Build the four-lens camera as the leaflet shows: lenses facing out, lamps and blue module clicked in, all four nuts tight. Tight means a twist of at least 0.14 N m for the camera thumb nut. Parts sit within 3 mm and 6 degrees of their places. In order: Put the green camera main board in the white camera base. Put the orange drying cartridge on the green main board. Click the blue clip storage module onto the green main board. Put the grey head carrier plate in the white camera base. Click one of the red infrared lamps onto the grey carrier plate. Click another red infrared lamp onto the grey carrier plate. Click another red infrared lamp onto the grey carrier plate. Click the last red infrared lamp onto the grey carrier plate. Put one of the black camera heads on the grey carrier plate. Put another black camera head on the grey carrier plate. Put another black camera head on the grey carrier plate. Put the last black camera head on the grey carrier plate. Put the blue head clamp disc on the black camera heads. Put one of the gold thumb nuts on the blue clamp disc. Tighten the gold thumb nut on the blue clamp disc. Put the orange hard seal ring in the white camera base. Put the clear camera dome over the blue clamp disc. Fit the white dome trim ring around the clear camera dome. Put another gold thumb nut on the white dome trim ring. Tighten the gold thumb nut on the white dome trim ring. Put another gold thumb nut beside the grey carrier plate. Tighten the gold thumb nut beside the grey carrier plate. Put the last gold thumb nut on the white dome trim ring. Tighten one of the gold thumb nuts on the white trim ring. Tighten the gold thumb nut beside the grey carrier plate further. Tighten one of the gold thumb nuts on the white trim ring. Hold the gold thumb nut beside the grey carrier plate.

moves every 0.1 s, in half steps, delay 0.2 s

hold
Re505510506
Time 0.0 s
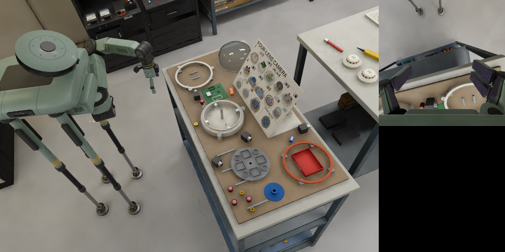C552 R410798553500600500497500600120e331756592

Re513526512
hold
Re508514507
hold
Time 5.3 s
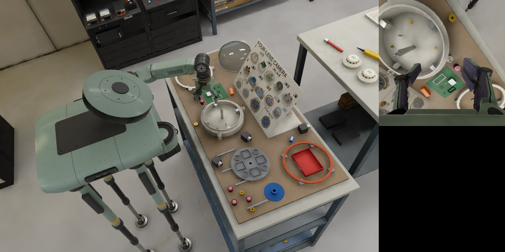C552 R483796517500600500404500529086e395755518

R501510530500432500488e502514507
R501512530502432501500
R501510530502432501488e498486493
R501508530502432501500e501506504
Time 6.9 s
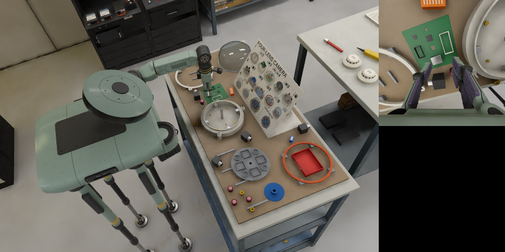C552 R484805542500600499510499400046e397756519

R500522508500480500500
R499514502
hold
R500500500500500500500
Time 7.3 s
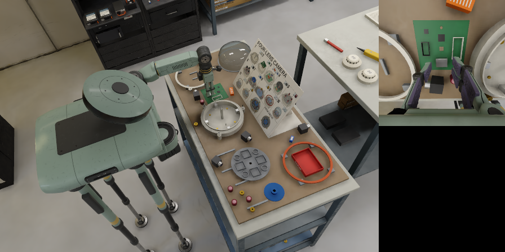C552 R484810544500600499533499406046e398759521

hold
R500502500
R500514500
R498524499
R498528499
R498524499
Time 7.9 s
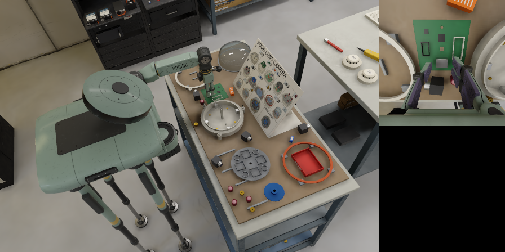C552 R484811544500600499534499406046e397760521

R498514499
hold
hold
R500500500500500500474
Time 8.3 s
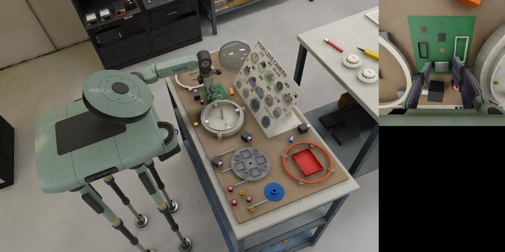C552 R483816544500600499533499406046e397762522

hold
hold
hold
hold
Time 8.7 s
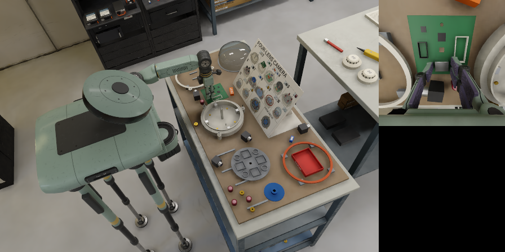C552 R483816544500600499533499406031e397762522

hold
hold
hold
hold
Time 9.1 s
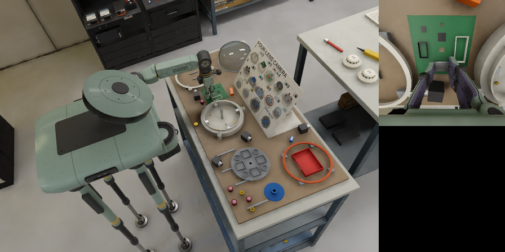C552 R483816544500600499533499406029e397762522

hold
R501482498
R502460494500506500500
R508436481500522500500
R514420467501540498500
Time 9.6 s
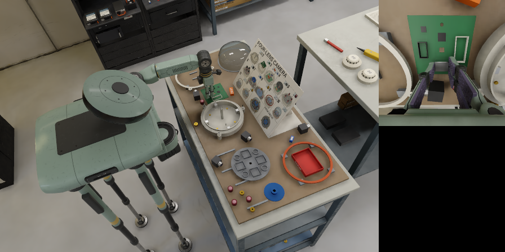C552 R484813544500600499533499406029e397760521

R518420455500554500500
R517430451500560500500
R518440449500564500500
R520446448500564500500
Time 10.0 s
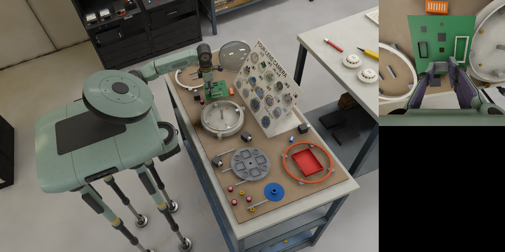C552 R486798537500600500503500400029e400756521

R520454448499564502500
R519462449499562502500
R519474449500562500500
R518488449500562500500
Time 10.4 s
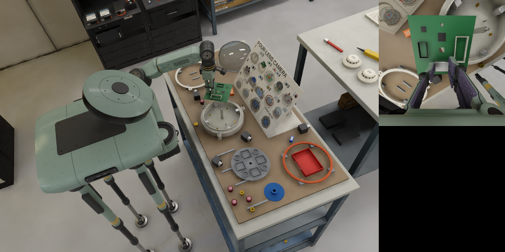C552 R490788527500600500462500407029e404755522

R518498449500562500500
R519502449498562499500e523500507
R518506453498556499500e515486498
R514510460500548500500e515494500
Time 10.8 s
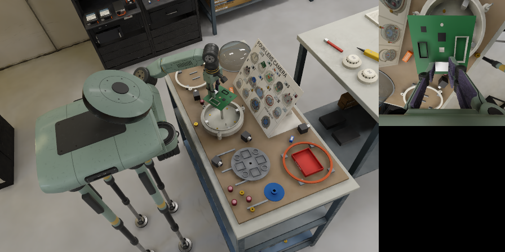C552 R494784515500600501421500438029e412756525

R510516474500532500500e513508506
R506520487498518499500
R502512494
R501504498
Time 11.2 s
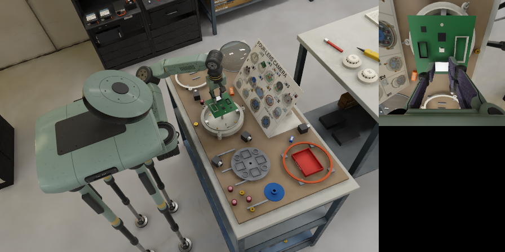C552 R497786508500600501407500464029e414756525

R500500500
hold
hold
hold
R500502500
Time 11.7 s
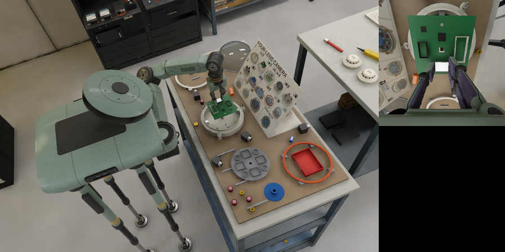C552 R497788507500600500406500466029e414757526

R500506500
R499510502
R499510502
R499510502
R499510502
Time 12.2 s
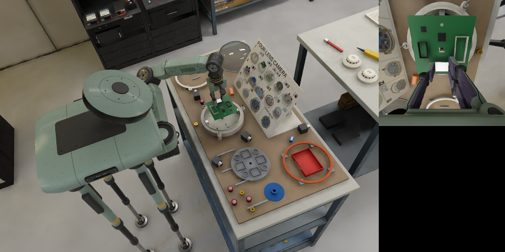C552 R497790507500600500406500466029e414758526

R499510502
R500510500
R500510500
R500510500
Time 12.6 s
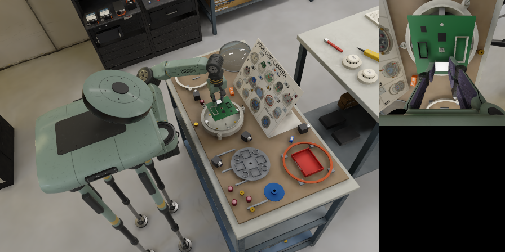C552 R497792508500600500406500466029e413759526

R500510500
R500512500
R500512500
R500510500
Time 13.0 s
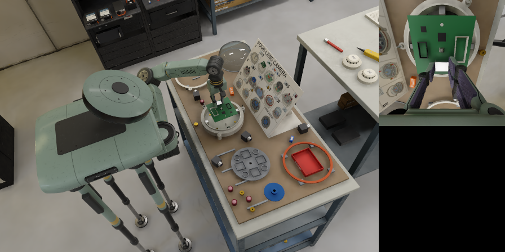C552 R497795508500600500406500466029e413761527

R500510500
R500510500
R500510500
R500510500
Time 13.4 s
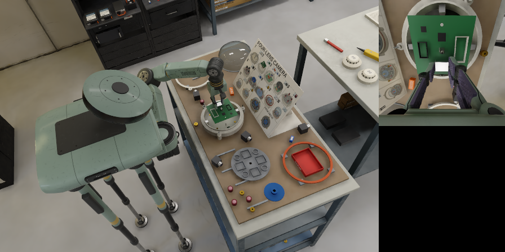C552 R497797508500600500406500466029e413761527

R500510500
R500510500
R500510500
R500510500
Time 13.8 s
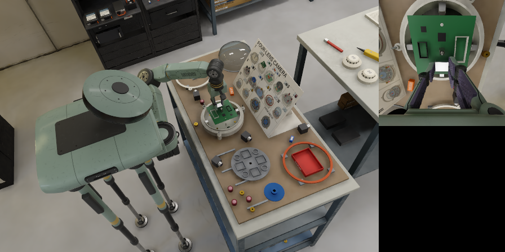C552 R497799508500600500406500466029e413763528

R500510500
R500510500
R500510500
R500512500
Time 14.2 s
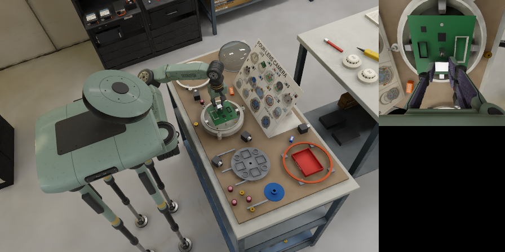C552 R497801508500600500406500466029e412764528

R500512500
R500510500
R500510500
R500510500
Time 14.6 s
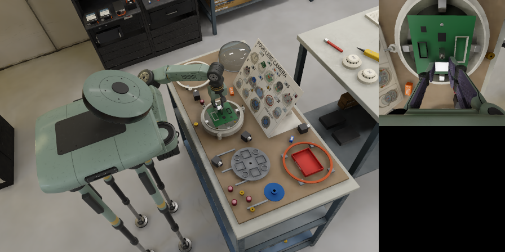C552 R497804508500600500406500466029e412765528

R500510500
R500510500
R500510500
R500510500
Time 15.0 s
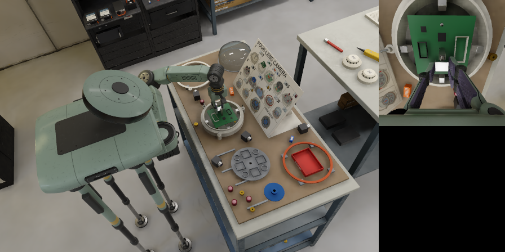C552 R497806508500600500406500466029e412766529

R500510500
R500512500
R500512500
R500510500
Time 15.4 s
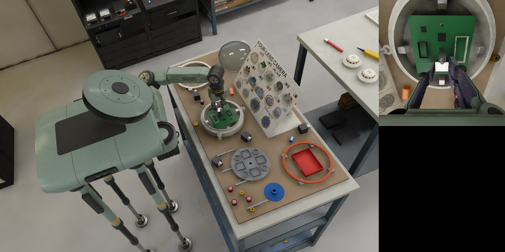C552 R497808508500600500406500466029e412767529

R500510500
R500510500
R500510500
R500510500
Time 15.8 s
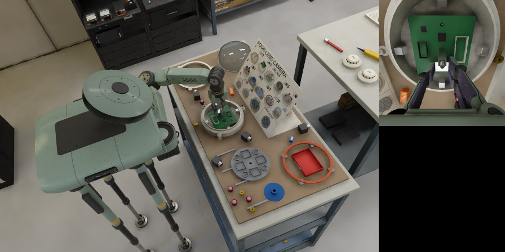C552 R497811508500600500406500466029e411769529

R500508500
R500500500
hold
hold
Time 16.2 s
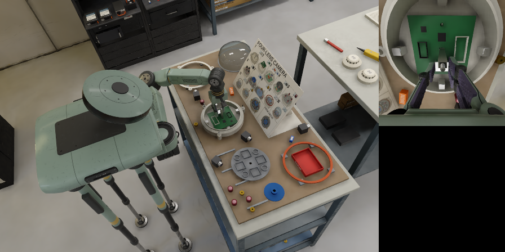C552 R497812508499600500406499466029e412769529

hold
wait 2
R500500500500500500510
R500500500500500500507
hold
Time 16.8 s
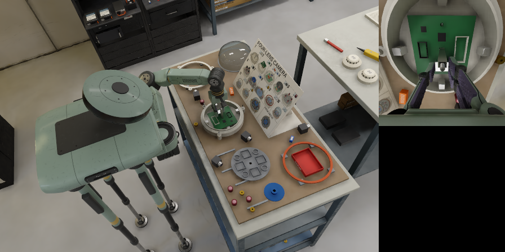C552 R497812508500600500406500466029e411769529

hold
R499494502
R501476502500498500500e497466489
R505458510500490500507e496440480
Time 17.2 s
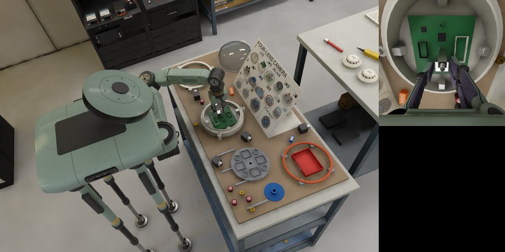C552 R497812508500600500406500466036e411769529

R517454534500466500500e503442482
R526464558500444500514
R533478571500434500500
R535490571500432500508
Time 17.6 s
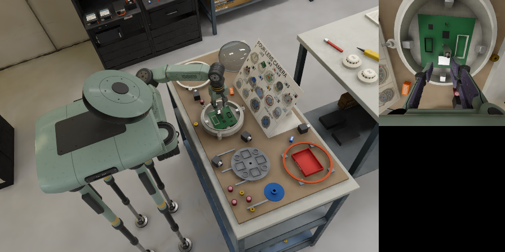C552 R498805511500600500410500456043e411760526

R535498571502430499500
R536506574502430499507e534512510
R536514576502430499500e537522515
R535520571500432500500
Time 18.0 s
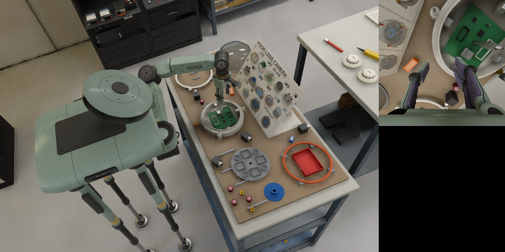C552 R507802528500600500448500415059e419756526

R532520566502436499500
R527524556502446499500
R518528537502464499500
R510528522502480499503
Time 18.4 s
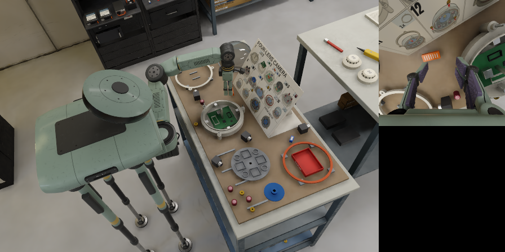C552 R513805541500600499488499401062e425757528

R504516507502492501500
hold
hold
hold
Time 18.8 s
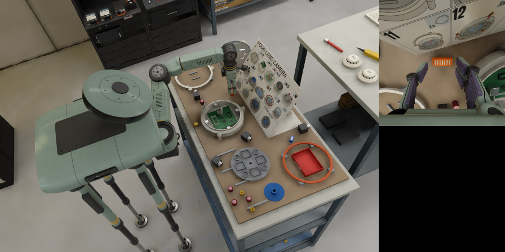C552 R515810547500600500507500400065e428759528

hold
hold
R500512500
R498524499
R498530499
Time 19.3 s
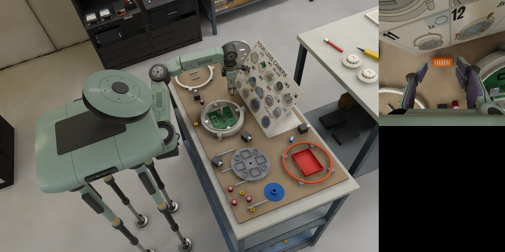C552 R516810546500600500507500400065e428759528

R498524499
hold
R500504500
hold
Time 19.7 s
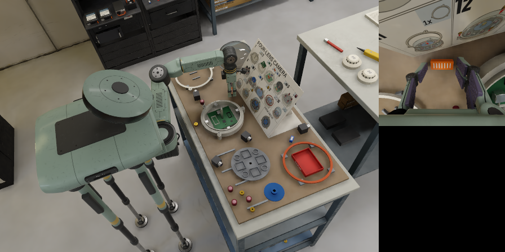C552 R515815546500600500507500400065e427761529

R500500500501500498475
hold
hold
hold
hold
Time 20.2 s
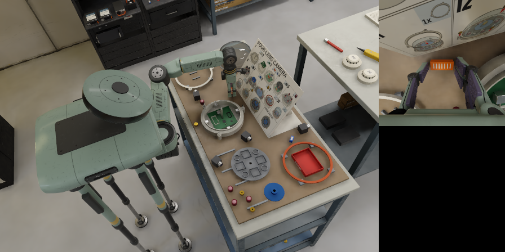C552 R515816546500600501507501400057e426761529

hold
hold
hold
hold
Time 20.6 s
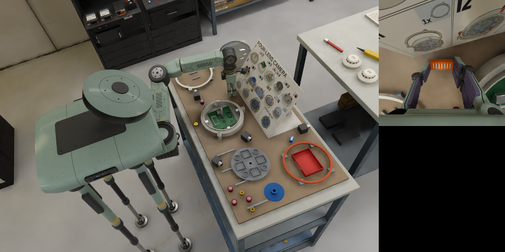C552 R515815546500600501507500400049e426761529

hold
R499480498
R497460491500498500500
R483444466500494500500
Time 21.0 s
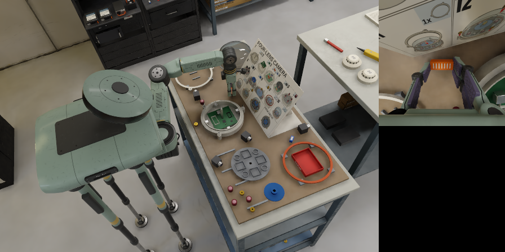C552 R515815546500600500507500400049e426761529

R470442441499490502500
R462438426500488500500e464486489
R459440421498488499500e464498493
R460446419498488501500e469508499
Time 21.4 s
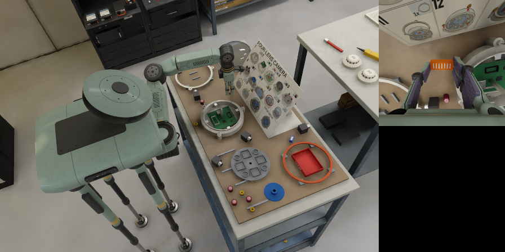C552 R510802535501600501513501401049e421755526

R458446416498488501500e475496494
R458448416498486501500e476492491
R457450414498486501500e481496492
R456466411498486501500e479498494
